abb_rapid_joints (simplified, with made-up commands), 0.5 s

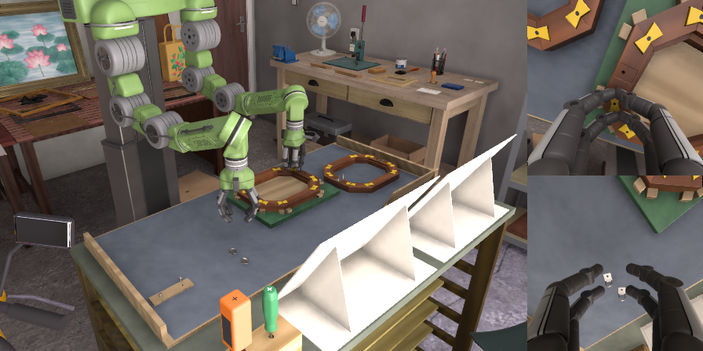R joints 10 4 63 43 124 143 83, 556 -284 984, 0 0 -100, 86 52 0, 32, tips 19 -24 147, 18 23 146, -18 24 146, -18 -24 147. L joints -8 -11 71 45 130 134 -127, 515 133 943, 0 0 -100, 7 -100 0, 0, tips 19 5 146, 18 -5 146, -18 0 143, -18 10 146. Torso joints 777. Base. Camera 1144 -1113 1633, -46 76 -46, 86 51 -2
T_ROB_R: MoveAbsJ [10.2,4.4,63.2,42.7,123.9,142.7,82.7], v10, fine, tool0;
T_ROB_R: g_MoveTo 31.7;
T_ROB_R: Set_thumb [18.6,-24.3,146.7];
T_ROB_R: Set_index [18.4,23.5,146.2];
T_ROB_R: Set_middle [-18.4,23.6,146.4];
T_ROB_R: Set_ring [-18.4,-24.2,146.7];
T_ROB_L: MoveAbsJ [-8.5,-10.6,71.2,45.4,130.2,134.1,-127.2], v10, fine, tool0;
T_ROB_L: g_MoveTo 0.0;
T_ROB_L: Set_thumb [18.6,4.8,145.5];
T_ROB_L: Set_index [18.4,-5.5,145.6];
T_ROB_L: Set_middle [-18.4,0.0,143.5];
T_ROB_L: Set_ring [-18.4,10.0,145.7];
Set_torso [776.8];
Set_base [0.0,0.0,0.0];

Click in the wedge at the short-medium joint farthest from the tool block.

T_ROB_R: MoveAbsJ [10.1,5.2,62.6,42.4,124.0,142.4,83.0], v10, fine, tool0;
T_ROB_R: g_MoveTo 32.0;
T_ROB_R: Set_thumb [18.6,-24.4,146.7];
T_ROB_R: Set_index [18.4,23.9,146.1];
T_ROB_R: Set_middle [-18.4,23.9,146.4];
T_ROB_R: Set_ring [-18.4,-24.3,146.2];
T_ROB_L: MoveAbsJ [-8.3,-10.9,68.1,46.7,132.5,130.8,-125.2], v30, fine, tool0;
T_ROB_L: Set_thumb [18.7,-20.0,128.8];
T_ROB_L: Set_index [18.4,29.8,119.4];
T_ROB_L: Set_middle [-18.4,30.2,119.8];
T_ROB_L: Set_ring [-18.4,-25.9,120.6];
Set_base [-0.1,-0.1,0.0];
